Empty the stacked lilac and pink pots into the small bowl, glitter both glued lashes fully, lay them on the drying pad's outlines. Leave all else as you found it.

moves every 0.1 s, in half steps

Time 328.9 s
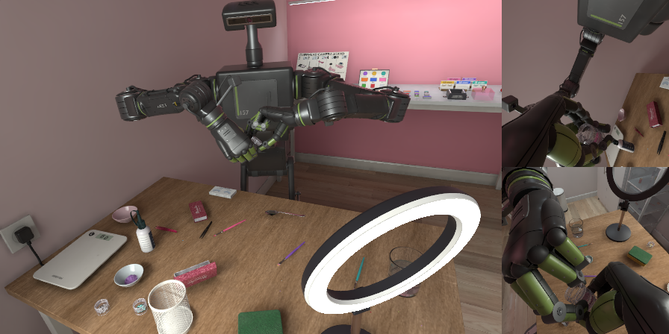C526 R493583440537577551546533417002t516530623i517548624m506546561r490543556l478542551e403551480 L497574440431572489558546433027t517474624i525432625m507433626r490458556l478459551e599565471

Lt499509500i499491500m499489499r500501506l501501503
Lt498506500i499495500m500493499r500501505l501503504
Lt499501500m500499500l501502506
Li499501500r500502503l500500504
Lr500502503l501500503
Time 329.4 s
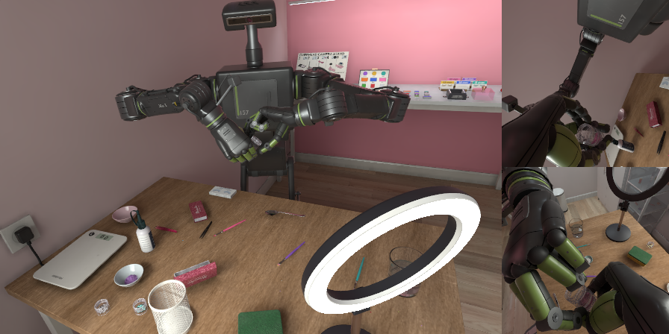C526 R493583440537577551546533417002t516530623i517548624m506546561r490543556l478542551e403551480 L497574440431572489558546433043t516482624i524424625m507424625r490460562l479461557e599565471

Lt499500500r500501503l500500502
L501498503
Ll500500502
L500500504r500499501
L498500504482520497500r500499501
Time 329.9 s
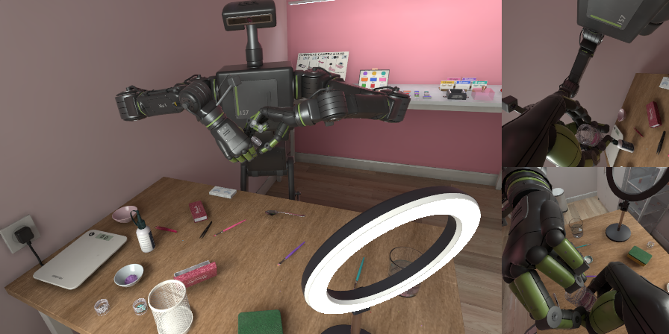C526 R493583440537577551546533417002t516530623i517548624m506546561r490543556l478542551e403551480 L497574441431572489557544431042t515482624i524425625m507425626r490460565l478461560e599566471

L499498502454550492500r500499501
L497496501435568489500
L496498500429574488500
L497496503427576488500
Rt502527490i505478488 L498496504427576488500t498499500
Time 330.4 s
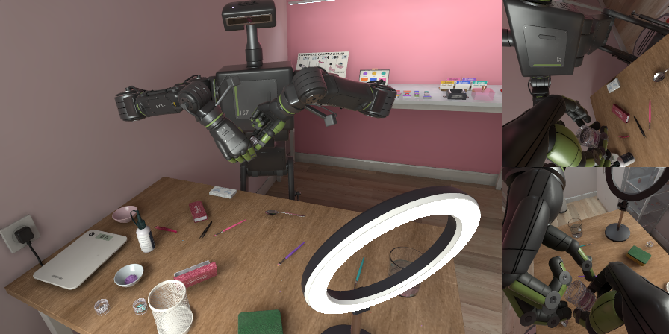C526 R493583440537577551545533417002t516530623i517548624m506546561r490543556l478542551e403551480 L497574441431572489500485401042t518482624i524425625m507425626r490460566l478461560e584558463

Rt502530488i505475486 L498496504427576488500t496499500
Rt503533486i506473483 L497498503430574487500t496500500
Rt503534485i506472482 L497498503430574487500
Rt501527491i504479489 L499496502429574488500t500501500e490458503
Rt501524492i503482491 L501496503429576488500e509450510
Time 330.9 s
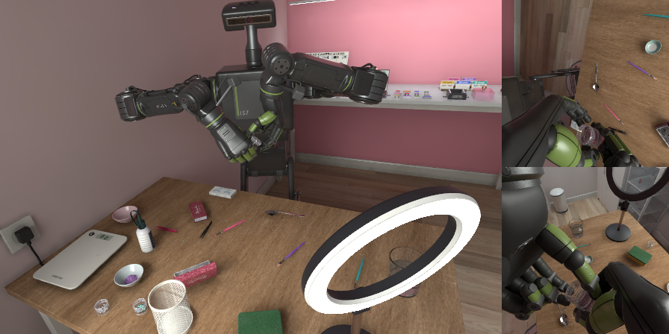C526 R493583440537577551546533417001t517530623i518547623m506546561r490543556l478542551e403551480 L496574441431572489439435454042t514481624i524425625m507425626r490460566l478461560e577547461

L503498503429574488500
L501498503429574488500
L500498504429574488500
L500496504429574488500
L500498504431574489500e544504518
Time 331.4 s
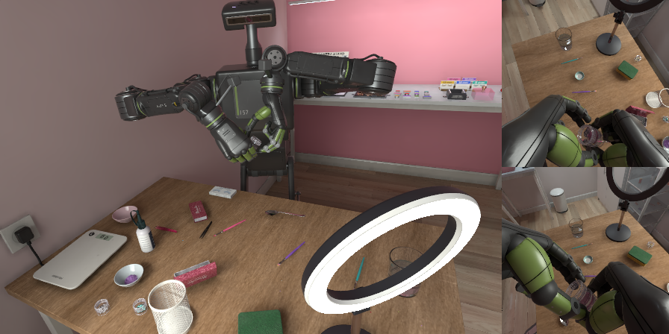C526 R493583440537577551546533417002t517530623i518548624m506546561r490543556l478542551e403551480 L497574441431572489431440539041t515481624i524425625m507425626r490460566l478461560e583542464

L500498504449556492500
L501496503477524497500
L500498500494504498500
hold
Lt500499500i500501500m500502500
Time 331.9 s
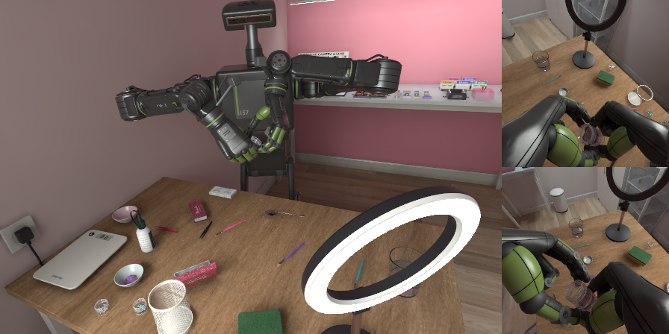C526 R493583440537577551546533417002t517530623i518548624m506546561r490543556l478542551e403551480 L497574441432572489442455568042t515482624i524425625m507425626r490460566l478461560e588543466

Lt500495500i500505500m500506500
hold
Lt500495500i500505500m500506500
Lt500496500i500505500m500506500
Lt500496500i500505500m500506500
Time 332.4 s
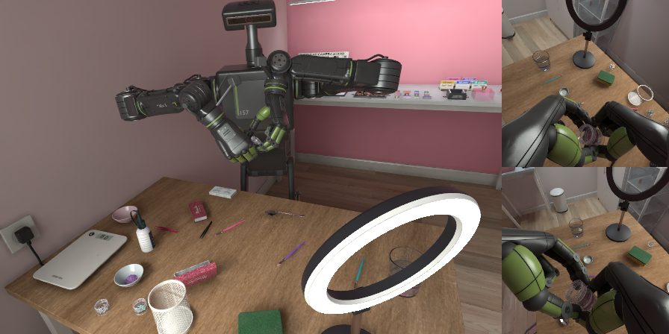C526 R493583440537577551546533417002t517530623i518548624m506546561r490543556l478542551e403551480 L497574441432572489442455568028t515476624i524432625m507434626r490460566l478461560e588543466

Lt500496500i500505500m500506500
Lt500495500i500505500m500501500
Lt500492498i499504499m499505498l500500499
Lt502479493i498509497m499511495r500500498l501500497
Lt503470489i498514495m499516493r500500497
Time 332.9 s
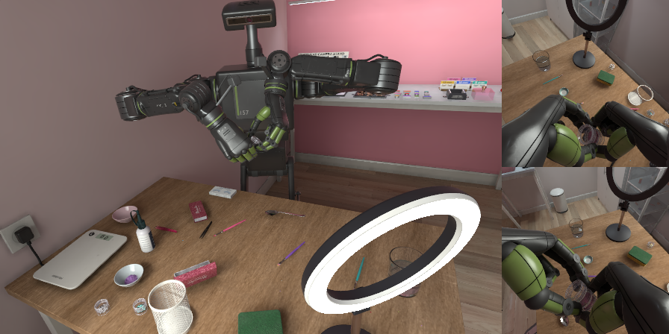C526 R493583440537577551546533417002t517530623i518548624m506546561r490543556l478542551e403551480 L497574441432572489442455568022t515472624i523434625m506436626r490460565l479461558e588543466

Lt502477492i498512496m500513494
Rt502527491i504478489 Lr500500497l501500497
Rt502530489i505475486 Lr500500497
Rt502533487i505472483
Rt501526492i504479489 Lr500500497l500500498
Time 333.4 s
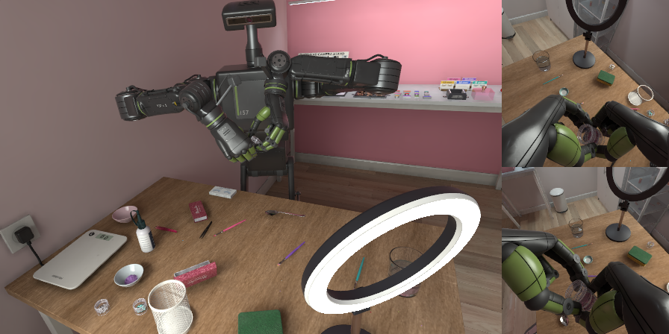C526 R493583440537578551545533417001t517530623i518547623m506546561r490543556l478542551e403551480 L497574441432572489441455568022t515472624i523435625m507436625r490460561l479461555e588543466

Rt501525492i504480490
Lr500499497l500499498
Rt502529489i505477487 L500496504
Rt501527491i504478489
Ri504478488 Lr499499499l500499499
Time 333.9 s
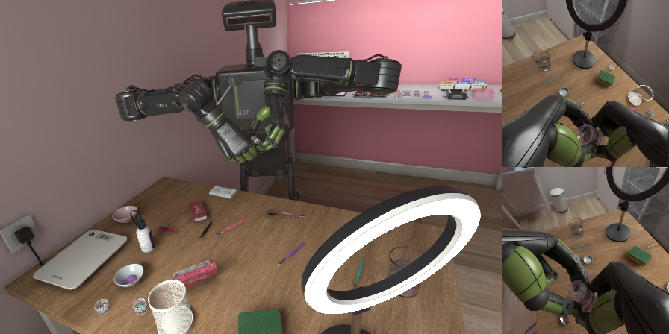C526 R493583440537578551546533417002t516530623i517548624m506546561r490543556l478542551e403551480 L497574441432572489441455567022t515472624i523435625m507436625r490459557l479460552e588543466

Rt502530489i505476486 L501496503
Rt503534486i506472483 Lt503478493l500499499
Rt503535485i506472482 Lt503477492r500499499l500499499
L501498503514486503500t504473490i498514495m499515493
Ri506473483 L501498503534464507500t504470488i498516495m499517493r500499499
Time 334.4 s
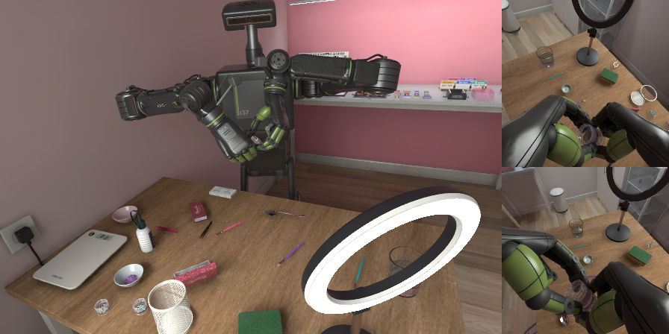C526 R493583440537578551546533417001t517530623i518546623m506546560r490543556l478542551e403551480 L497574441431572489437449559021t515472624i524435625m507436625r490458556l478458551e587543466

L502498501546450508500t504472489i498515495m499515493r500499499
L500496500551446508500t503478493i498511497m499512495
L501496503551446508500
L501498503550446510500
L501498503550446510500i498512496
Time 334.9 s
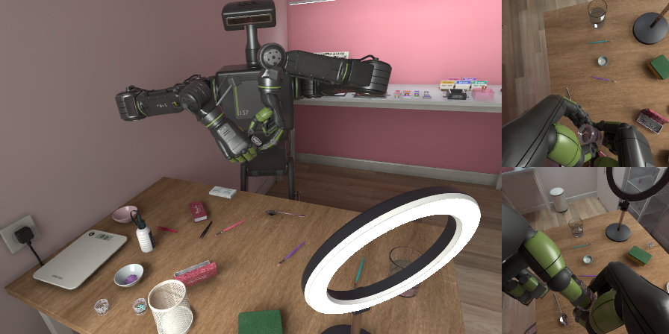C526 R493583440537578551546533417001t517530623i518546623m506546560r490543556l478542551e403551480 L497574441431572489428431493022t515472624i524435625m507436625r490457556l478458551e579543463

Rt502531488i505476486 L504498502550446510500
Rt501526491i504480490 L502498501548448509500t503476492
Rt501525492i504481491 L502498501549448507500t503475491m499512495
L502498501551446508500t503472489i498513495m499514494
Rt501527491i505477488 L501498503550446510500t504469487i498515495m499515493
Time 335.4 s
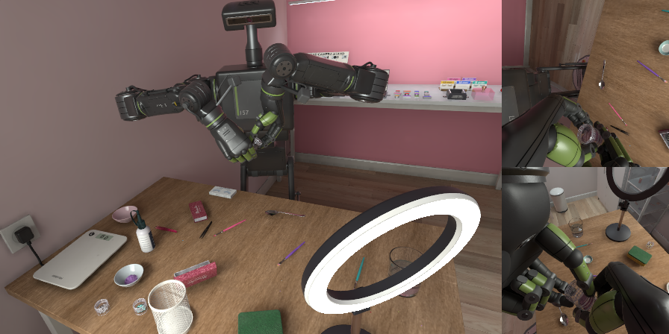C526 R493583440537578551545533417003t517530623i517549624m506546561r490543556l478542551e403551480 L497574441432572489453445430021t515472624i524435625m506436625r490457556l478458551e577546461

Rt501525492i505478489 L503498503536460508500t504468487i498516495m499516493
Li498516494
Ri504479489 L501500503503496499500t503469487
Lt501477492i498513496m500512495
Lt501478493i498511497m501511496
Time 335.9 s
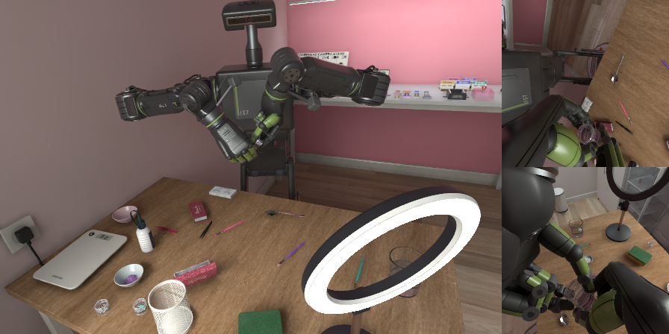C526 R493583440537578551546533417002t517530623i518548624m506546561r490543556l478542551e403551480 L497574441432572488464453419021t516472624i524435625m505437625r490457556l478458551e578549462

L500498500506494502500t501477492m501511495
L502500501526472506500t502475491i498512496m500512495
L501500503545452507500t503472489i498514495m499514494
L501498503553446508500t503469487i498516494m499516492
L501498503552444510500t503468487
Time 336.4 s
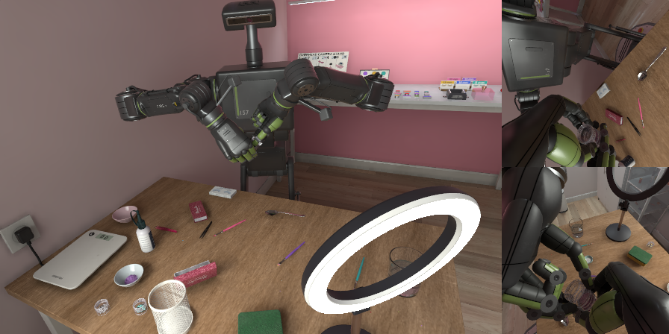C526 R493583440537577551546533417002t517530623i518548624m506546561r490543556l478542551e403551480 L497574441432572489498483401020t515472624i524436625m505436625r490457556l478458551e582553462

L501498503552444510500
L501498503552444510500
L501500503552444510500
L501500503553444508500
L501498503553444508500
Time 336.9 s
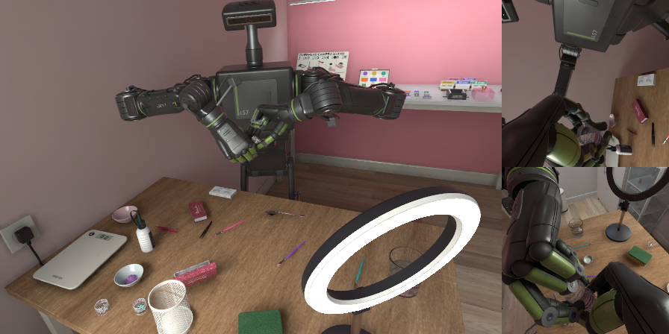C526 R493583440537578551546533417002t517530623i518548624m506546561r490543556l478542551e403551480 L497574441432573489548532418020t514472624i524436625m505436625r490457556l478458551e594562468

L500498504550444510500
L500500504550444510500
L501500503546452508500
L501498503526474504500
Rt501528490i504477488 L501498503507492503500
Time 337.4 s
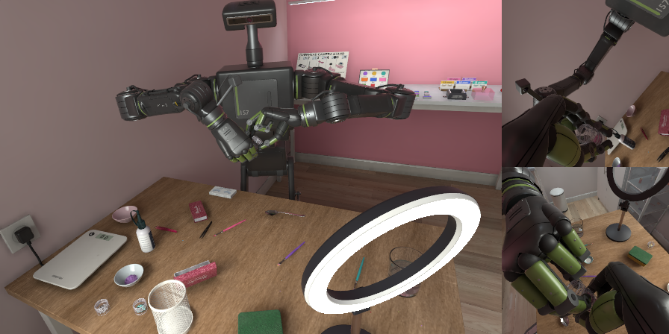C526 R494583440537578551546533417002t517530623i518548624m506546561r490543556l478542551e403551480 L497574441432573489569558458020t514471624i525436625m505436625r490457556l478458551e605565476

Rt502531488i505474485 L498500504
Rt501529490i504476487
Rt502530488i505475485
Rt502529489i505476486
hold
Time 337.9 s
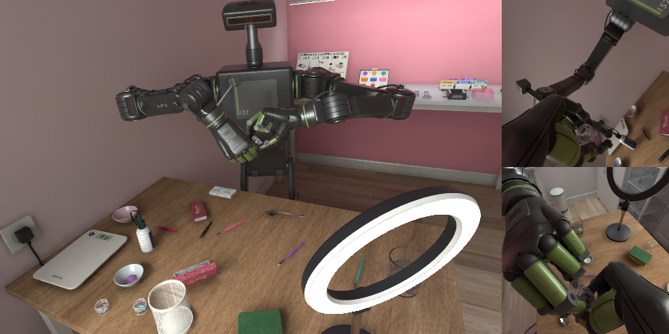C526 R493583440537578551546533417001t517530623i518547623m506546561r490543556l478542551e403551480 L497574441432572489569559458020t514471624i525436625m505436625r490457556l478458551e605565476

Rt502532487i505475485 Lt505469487i497516494
Rt503535485i506472483 L501496503
L503494503
L505492504
L507490505
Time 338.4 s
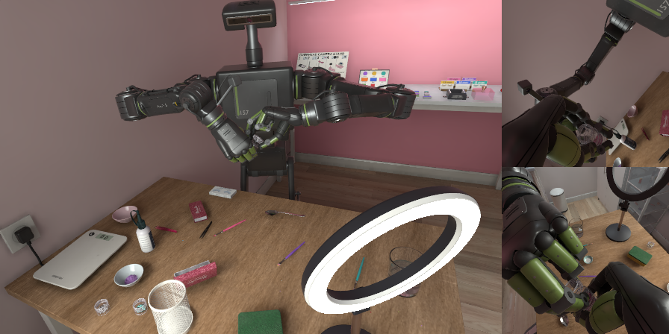C526 R493583440537578551545533417001t517531623i518547623m506546561r490543556l478542551e403551480 L498573441432572489569559458020t515471624i524436625m505436625r490457556l478458551e605565476

L507490503
Rt501527490i504478488 L506490502t503476492i497513496m501512496
Rt501525492i504480490 L504492502t503478493i497512496m501511496
hold
hold
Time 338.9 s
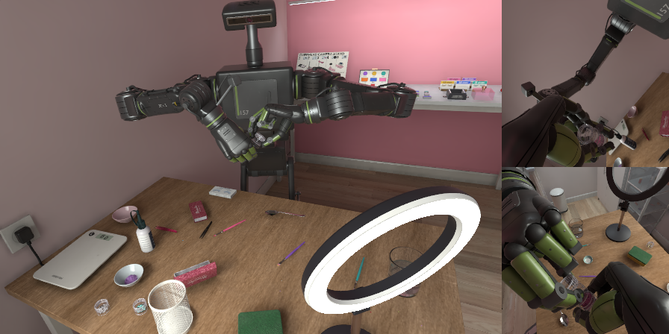C526 R493583440537578551546533417002t517530624i517549624m506546561r490543556l478542551e403551480 L499572441432572489569559458021t516472624i523435625m506436625r490457556l478458551e606564477

hold
hold
hold
hold
L497500503
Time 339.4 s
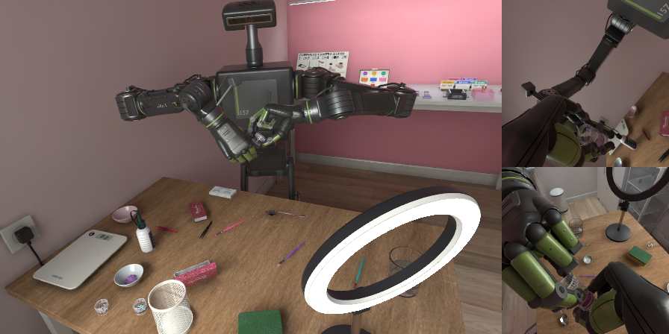C526 R493583440537577551546533417002t517530623i517549624m506546561r490543556l478542551e403551480 L499572441432572489569559458021t516472624i523435625m506437625r490457556l478458551e606564477

hold
Lt501477492i498512496m500510496
hold
R497500503
R491506501
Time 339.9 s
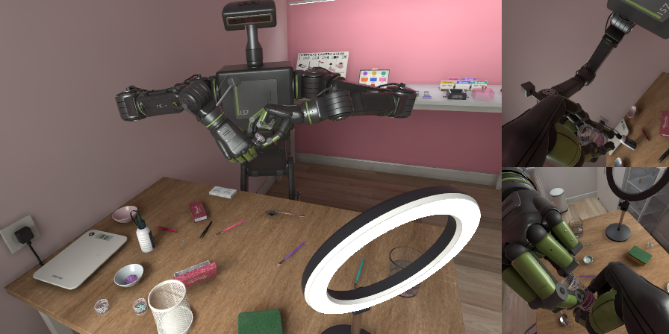C526 R493584440537578551546533417002t517530623i517549624m506546561r490543556l478542551e403551480 L499572441432572489569559458021t515472624i523435625m506436625r490457556l478458551e606565477

R481514499
R470520494498502499500
R461526489498506499500
R448530483496508500500
R436534476494510500500e466512525
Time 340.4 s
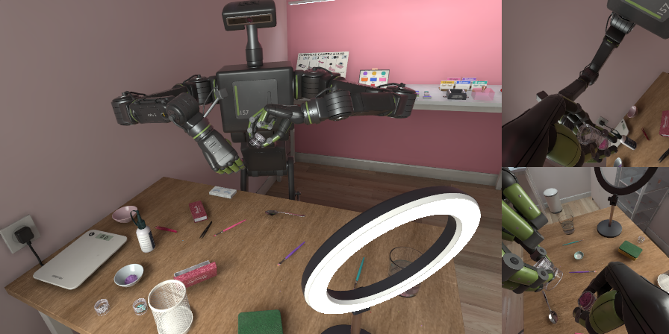C526 R483591436539579548542531415002t517530623i517549624m506546561r490543556l478542551e397555484 L499572441432572489569559458021t515472624i523435625m506436625r490457556l478458551e606565477

R428538471494514500500
R421540466493516501500
R417542466493516501500
R418542467492516499500
R419542465491516501500
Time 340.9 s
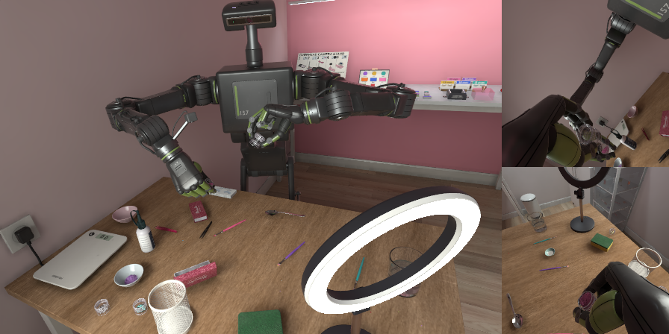C526 R460603426546581536528525407002t517530623i517549624m506546561r490543556l478542551e387561492 L499572441432572489569559458021t515472624i523435625m506436625r490457556l478458551e606565477

R419544465493516501500
R419542465493516501500
R421542466491516501500e486516518
R419542465491516501500e490516515
R420542468493514501500e494516510 L501498503t500478493
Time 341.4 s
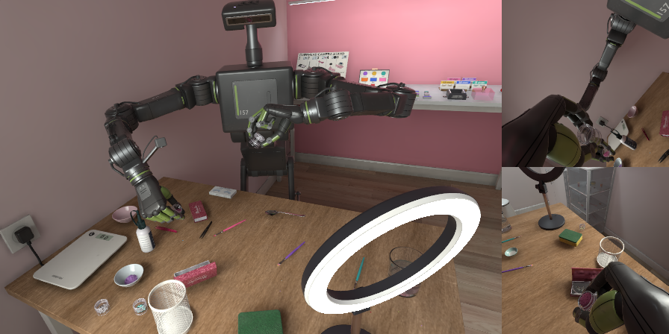C526 R438616416549584523514519403002t517530623i517549624m506546561r490543556l478542551e383566499 L499572441432572489569559458021t515472624i523435625m506436625r490457556l478458551e606564477

R419544465493516501500
R419542465491516501500
R421542466491516501500t501527491i505477488
R421542466491516501500t501525491i504479489
R422542464493516501500
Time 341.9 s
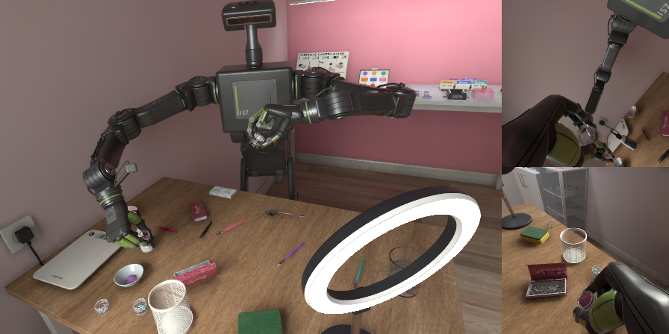C526 R415628405551585510499512401002t517530623i517548624m506546561r490543556l478542551e383573500 L499572441432572489569559458021t514472624i523436625m506436625r490457556l478458551e606565477

R420542463493516501500
R422542464491516501500t501527490i504478488 Lt503477492
R429538469491516501500t502530489i505475486
R459522483t502533486i505472483
R489504495t502535485i506471482
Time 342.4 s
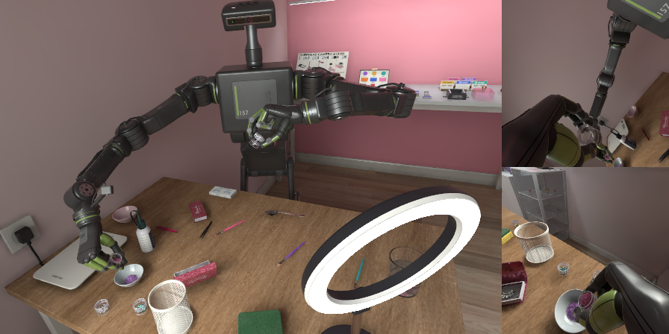C526 R399638397552585499488507401001t517531623i518547623m506546561r490543556l478542551e390580494 L499572441432572489569559458021t514472624i523436625m506436625r490457556l478458551e606565477

Rt502531488i505475485
Rt501524492i504480490
hold
hold
hold
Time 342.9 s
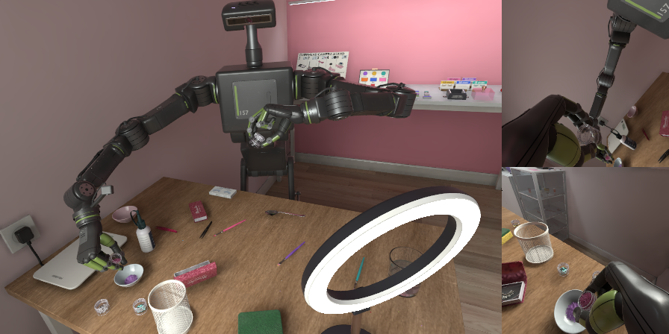C526 R399638397551586499488507401002t517530623i517549624m506546561r490543556l478542551e390580494 L499572441432572489569559458021t514472624i523435625m506436625r490457556l478458551e606565477

R504496502
hold
hold
hold
hold
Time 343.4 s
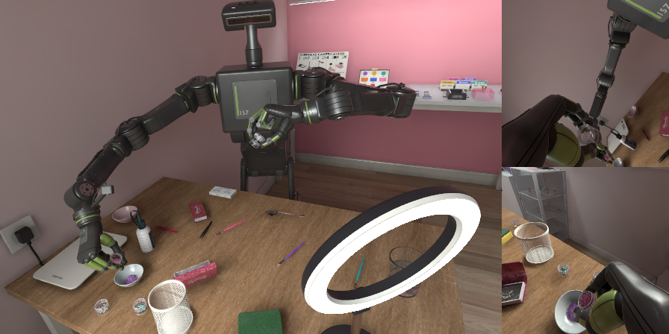C526 R399637397551586499488507401002t517530623i517549624m506546561r490543556l478542551e390580494 L499572441432572489569559458021t514472624i523435625m506436625r490457556l478458551e606565477

R500510504503502510500
R500520506502502520500
R500516504504500528500e497480497
R499506502505500530500
R501498503505500530500
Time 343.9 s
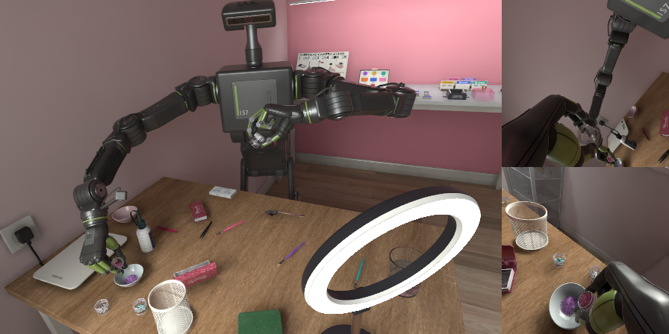C526 R398642398532595503485508401002t517530623i517549624m506546561r490543556l478542551e389576494 L499572441432572489569559458021t514472624i523435625m506436625r490457556l478458551e606564477

R501498503504500528500
R501496503504500528500
R501496503506500528500
R501496503506500528500
R504496502504500528500
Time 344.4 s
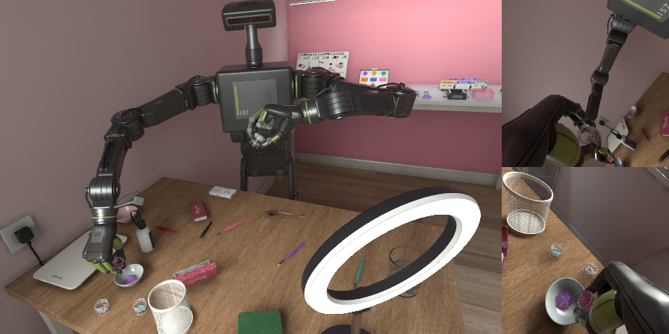C526 R397642398506600507483508402002t517530623i517549624m506546561r490543556l478542551e390571492 L499572441432572489569559458021t514472624i523435625m506436625r490457556l478458551e606565477

R502496501504500528500
R501496503505500526500
R504496502505500526500
R503496503506500528500e522486479
R502496501504498528500
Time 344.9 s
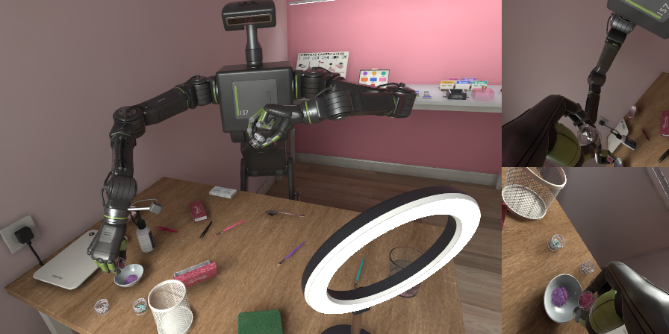C526 R396641398484598512481508402002t517530623i517549624m506546561r490543556l478542551e393567487 L499572441432572489569559458021t514472624i523435625m506436625r490457556l478458551e606565477

R502496501504498528500
R504496502504500528500
R501496503504500528500
R504496502505500526500
R504494502504500528500
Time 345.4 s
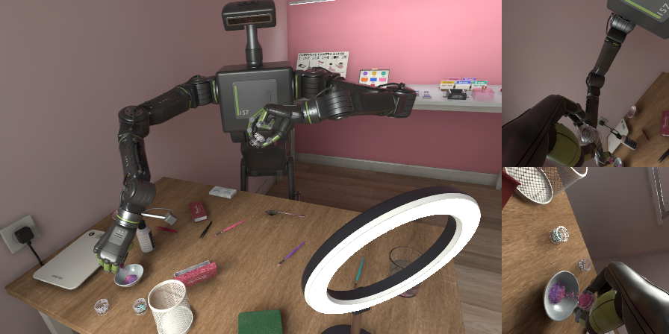C526 R396641398457589516479507402002t517530623i517549624m506546561r490543556l478542551e399566483 L499572441432572489569559458021t514472624i523435625m506436625r490457556l478458551e606565477

R504492502505500530500e535498478
R504494502507500531500e544498472
R504492502506500533500
R504492502504500532500
R504496502505500530500 Lt504477492
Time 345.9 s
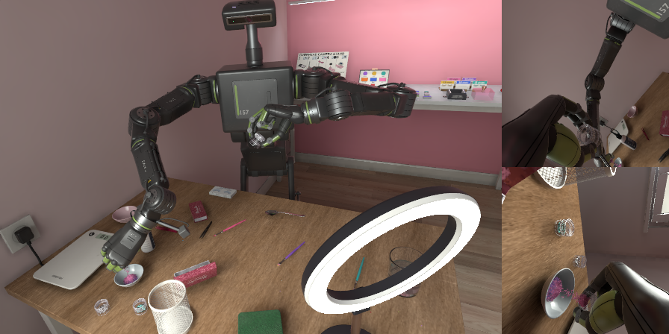C526 R396639398435574520477507403002t517530623i517549624m506546561r490543556l478542551e409566477 L499572441432572489569559458021t514472624i523435625m506436625r490457556l478458551e606564477

R504494502505500530500
R504496502503500519500
hold
hold
Lt501478493
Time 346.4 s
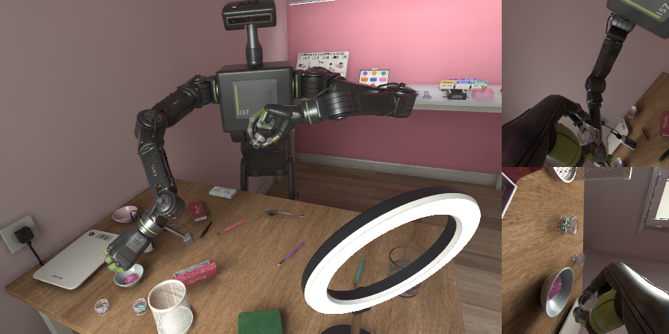C526 R396638398426563522476506403002t517530623i517549624m506546561r490543556l478542551e415568475 L499572441432572489569559458021t516472624i523435625m506436625r490457556l478458551e606564477

hold
hold
hold
R497484503497500486500
R496470505495500470500
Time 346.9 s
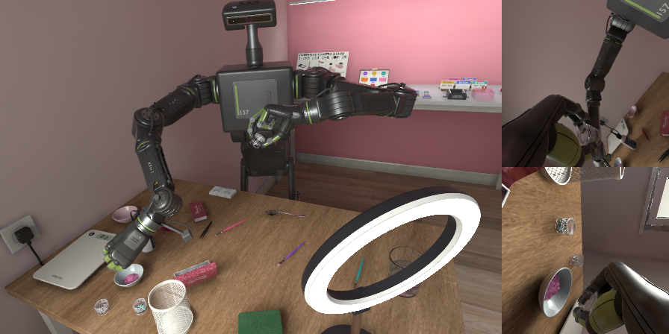C526 R396636398431569521477506403002t517530623i517549624m506546561r490543556l478542551e412567475 L499572441432572489569559458021t516472624i523435625m506436625r490457556l478458551e606564477

R505462509495498464500t501527491i505477488
R518462514499496465500t501525492i504479489
R537460521503496467500
R553458528505494465500e468466519 Le500500500
R570456535509492467500t501527490i504478488
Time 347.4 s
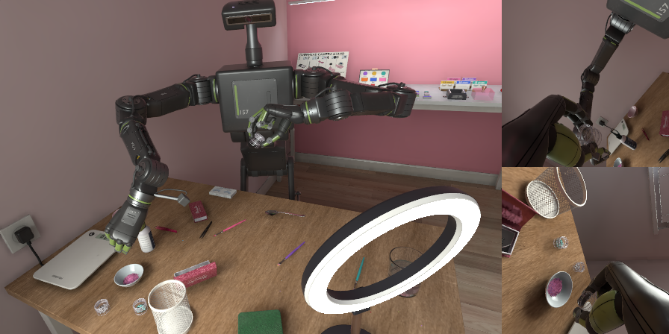C526 R406626403456588519485514402002t517530623i518548624m506546561r490543556l478542551e399557482 L499572441432572489569559458021t516472624i523435625m506436625r490457556l478458551e606564477

R581454540511492468500t502531488i505476486
R585456541513490469500t502534486i505473484
R585456541513490469500t503535485i506472483 Lt500478492
R585456541513490469500e495480507
R585456541511490468500
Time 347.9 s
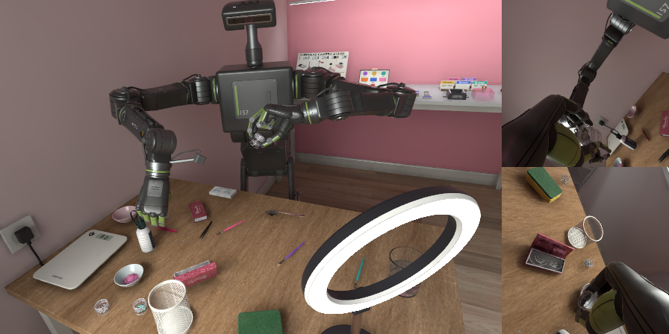C526 R431615414481595526501526404001t517531623i518547623m506546561r490543556l478542551e395551486 L499572441432572489569559458021t514472624i523435625m506436625r490457556l478458551e606564477

R583456540511490468500
R583456540513490469500
R585456541513490469500
R585458541513490469500
R585458541514490467500e506496496
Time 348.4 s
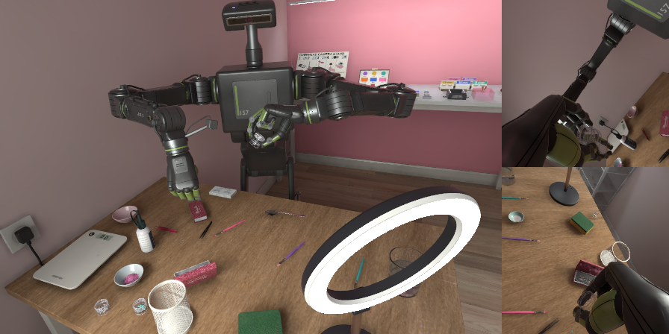C526 R455603425506593535519534408001t517531623i518547623m506546561r490543556l478542551e395550486 L499572441432572489569559458021t514472624i523435625m506436625r490457556l478458551e606565477

R587458542512490466500e510502491
R586456539511490468500e513506488
R583460540513490469500t502531487i505475486e513510488
R582460538510490470500t502530488i505477487e517512485
R578462536509492471500t501526490i504480489e516510487
